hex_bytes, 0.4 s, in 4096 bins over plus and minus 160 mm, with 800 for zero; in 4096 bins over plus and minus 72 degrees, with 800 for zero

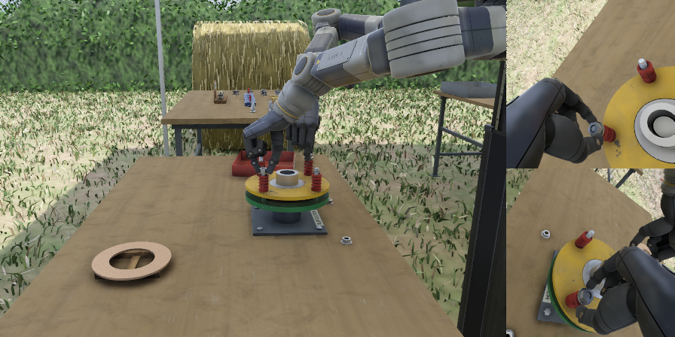R 137 270 1055, 0 100 1, -26 1 -97, 14, tips 15 27 124, 15 67 126, 7 44 74, -10 40 66, -21 39 59. L 22 269 932, 0 100 1, 92 1 -40, 5, tips 14 -32 124, 15 -60 125, 6 -44 66, -10 -42 58, -22 -41 53. Base. Camera 424, 0 28 96, 100 1 0

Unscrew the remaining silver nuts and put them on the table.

819805808802805AA4DCA8008008008008008008008008008008008008008008007F98007FD7FC800550FFF8087C67F480D8247F28017F17D78027F47E8800800800800800800
